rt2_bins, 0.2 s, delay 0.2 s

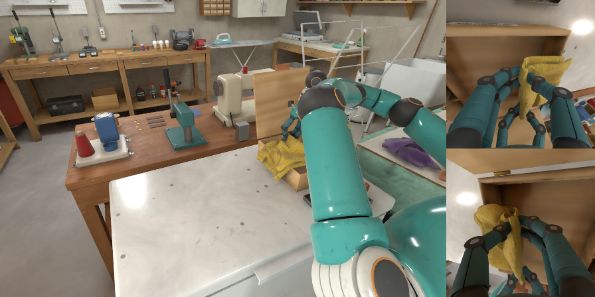R 642 -94 957, 8 27 -96, 1 -96 -27, 5, tips 0 -20 145, 12 2 145, -12 2 145. L 520 -96 957, 22 26 -94, 0 96 27, 4, tips 0 16 146, 12 -5 147, -12 -3 148. Base. Camera -3 492 1424, 77 -35 -53, -42 -91 0

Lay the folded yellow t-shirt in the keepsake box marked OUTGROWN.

0 128 120 123 127 129 128 255 128 128 128 128 128 128 128 128 128 128 120 123 128 128 128 255 128 128 128 128 128 128 128 128 128 128 128 128
